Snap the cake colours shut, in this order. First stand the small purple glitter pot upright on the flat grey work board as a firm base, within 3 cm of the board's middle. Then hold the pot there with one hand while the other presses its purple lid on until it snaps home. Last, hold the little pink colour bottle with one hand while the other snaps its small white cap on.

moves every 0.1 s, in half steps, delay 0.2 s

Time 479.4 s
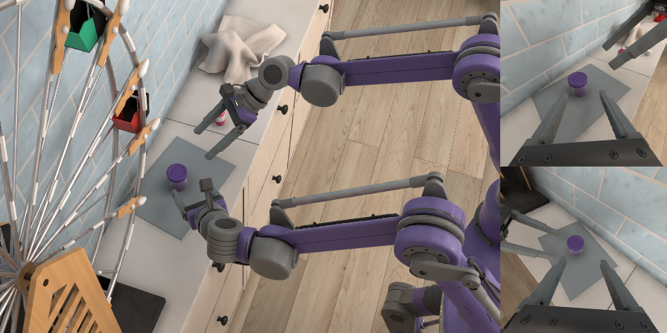C555 R475792469433569475465500594066e604710451 L468800444466551579592500539063e569715369

R576514586500522500500 L531490593495512498494
R576512586499522502500 L528494594495512498494
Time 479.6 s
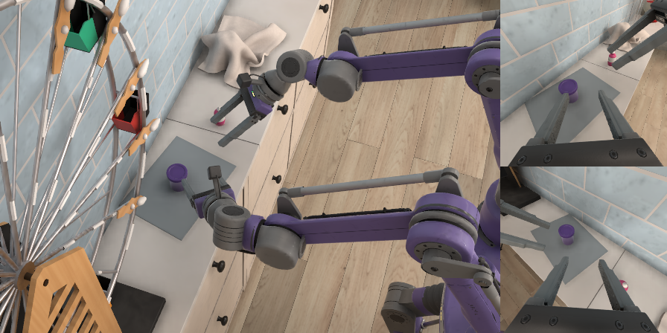C555 R483793478430569480473500596052e609707452 L472797450469553579593501536057e573712369

R576512586501522503500 L528494594495512498500
R576512586502522501500 L528494594495510498500
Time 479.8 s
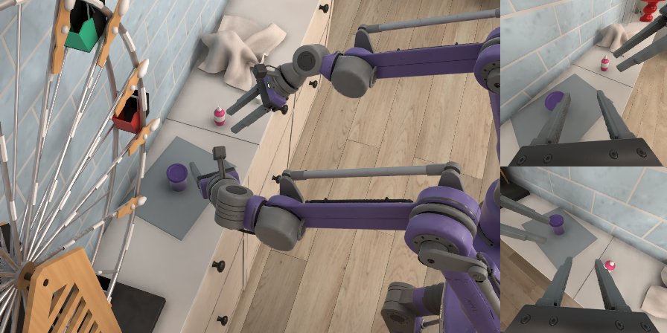C555 R491795488428569486481500598044e614705452 L476796461474555579595500531051e573712372

R576512586500522500500 L528500594495510498500
R572516585499522502500 L526510590494510499500
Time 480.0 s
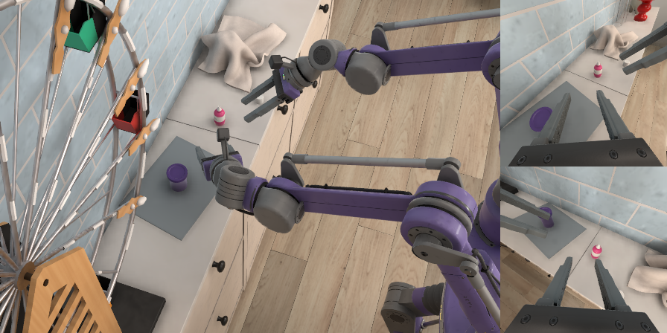C555 R499796497427568492489500599044e617704452 L479795471477557579596500527051e573714375

R566526584499520502500 L516528582494510499500
R544536572500516500500 L510540566496508498500
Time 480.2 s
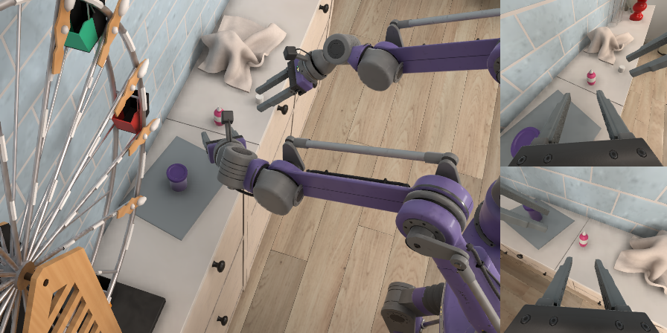C555 R507797506426567498497500600044e620703452 L481796481481559578597500524051e572716379

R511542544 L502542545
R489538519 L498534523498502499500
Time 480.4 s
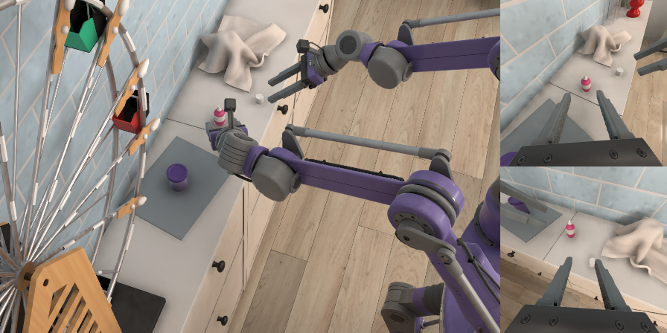C555 R514800515425567503504500600044e621703454 L483799489483561577598501520051e570719384

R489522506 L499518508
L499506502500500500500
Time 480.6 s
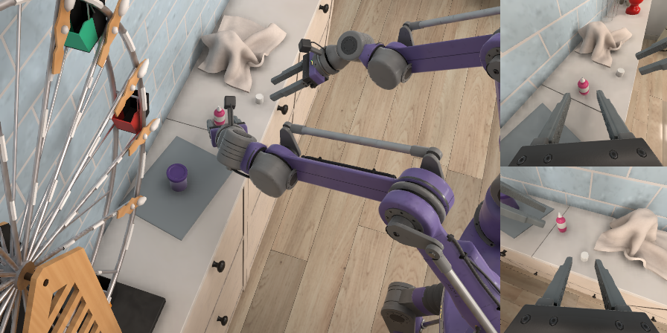C555 R514805519426567504506500600044e618704457 L483803493485561577598500520051e568723387

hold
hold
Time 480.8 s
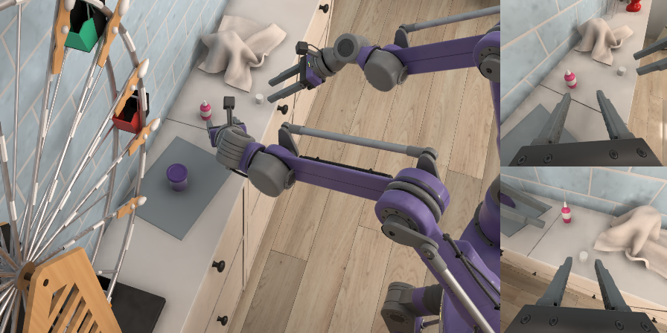C555 R513807519426567504506500600044e616706459 L483805494485562577598500519051e567724388

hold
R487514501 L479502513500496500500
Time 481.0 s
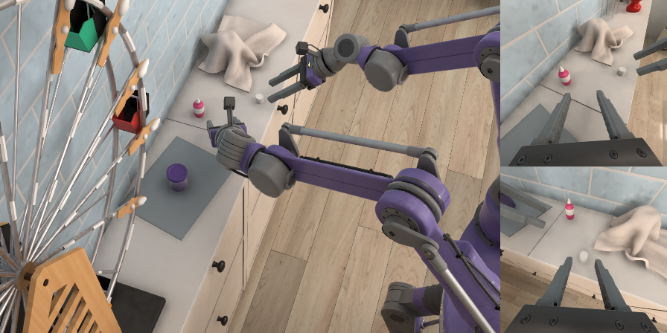C555 R513806519426567505506500600044e616706459 L483805494485562577598500519051e567724388

R473526501 L458504530500494500500
R466530502 L439514547500490500500
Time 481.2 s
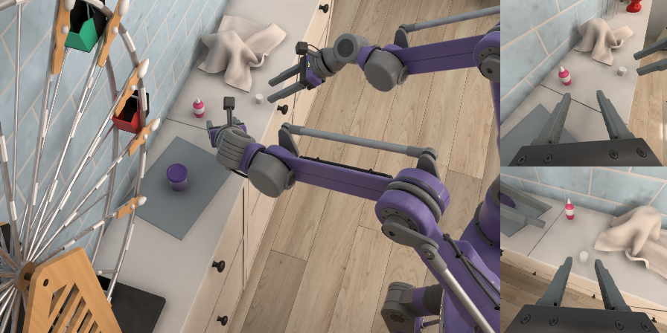C555 R512807519426567505506500600044e616706459 L482805494485562577598500520051e567724388

R468528503 L433522558500488500500
R477520503 L451530555500490500500
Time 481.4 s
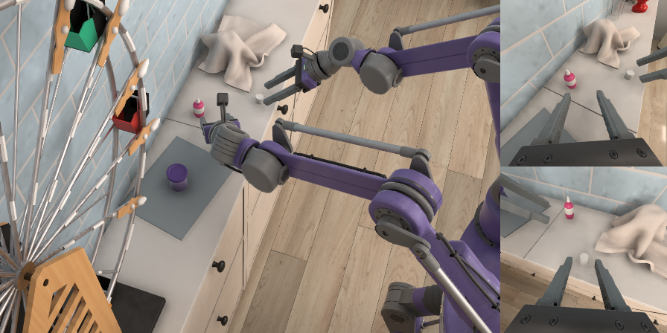C555 R509810519426567505506500600044e614707461 L477806498483562577598500522051e564728390

R484514502 L473530545
L488524532
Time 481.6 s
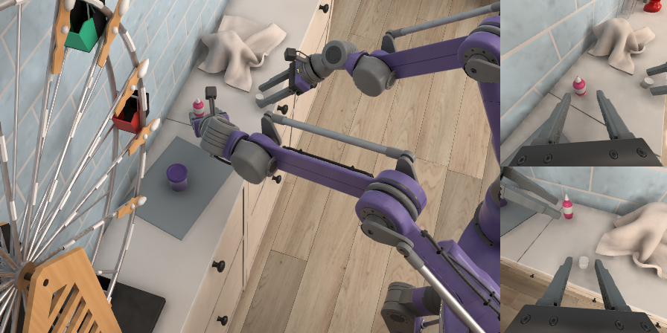C555 R506813520426567504506500600044e611709463 L470808504479562576596500526051e561735394

R498502499 L493516521
L498508510
